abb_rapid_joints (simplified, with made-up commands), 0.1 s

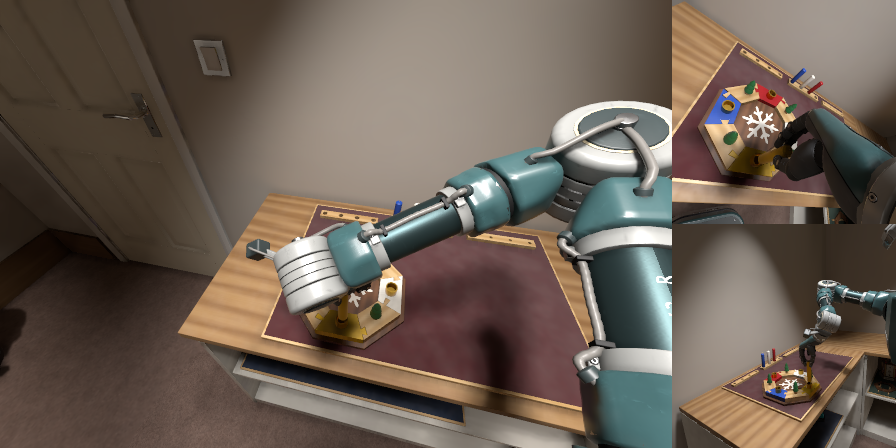R joints 105 18 -108 129 69 -97 135, 403 8 161, -3 -2 -100, 91 -42 -2, 11, tips 15 33 124, 24 56 125, 6 62 125, -10 43 56, -22 42 51. Torso joints 642. Base. Camera 135 3 607, 72 4 -70, 5 -100 0
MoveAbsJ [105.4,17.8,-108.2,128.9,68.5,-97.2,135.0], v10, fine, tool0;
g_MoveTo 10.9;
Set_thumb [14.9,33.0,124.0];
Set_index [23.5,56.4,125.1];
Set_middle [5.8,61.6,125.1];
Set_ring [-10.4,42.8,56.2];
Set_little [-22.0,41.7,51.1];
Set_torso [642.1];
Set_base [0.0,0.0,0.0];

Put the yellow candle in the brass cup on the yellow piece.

MoveAbsJ [105.0,17.7,-108.5,128.8,68.1,-97.0,135.1], v30, fine, tool0;
g_MoveTo 0.0;
Set_thumb [15.0,43.4,120.9];
Set_index [22.5,52.0,123.8];
Set_middle [5.7,54.5,122.1];
Set_ring [-10.6,43.1,56.1];
Set_little [-21.6,41.7,51.1];
Set_base [0.0,0.1,0.0];
